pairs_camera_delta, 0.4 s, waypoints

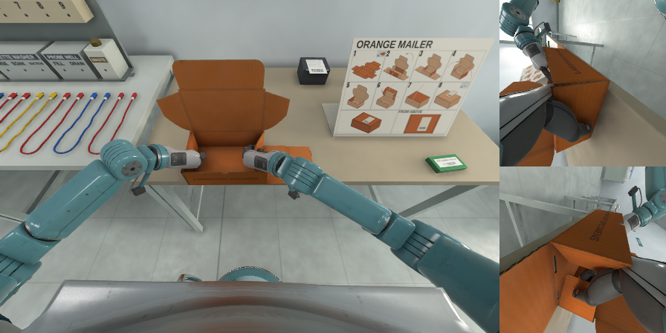R 21 -52 589, 4 -43 90, -100 -4 3, 0, tips 15 38 124, 22 53 126, 4 50 124. L -187 -29 589, -12 -16 98, -99 -1 -12, 5, tips 13 -37 123, 21 -57 124, 5 -57 125. Base. Head 1 57. Camera 501, 0 -55 -84

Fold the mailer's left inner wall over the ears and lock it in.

R: position x=-1 y=+5 z=+9 rotation rx=+1.1 ry=-0.3 rz=-0.4 thumb thumb_x=+3 thumb_y=+20 thumb_z=-8 index index_x=-2 index_y=-14 index_z=-6 middle middle_x=+1 middle_y=-4 middle_z=-2 | L: position x=-3 y=+8 z=+14 rotation rx=+0.2 ry=+0.1 rz=+0.3 grip=-5 thumb thumb_x=+3 thumb_y=-10 thumb_z=-3 index index_x=+0 index_y=+2 index_z=-1 middle middle_x=+0 middle_y=+4 middle_z=-2 | base forward=+0 left=+0 turn_left=+0.0
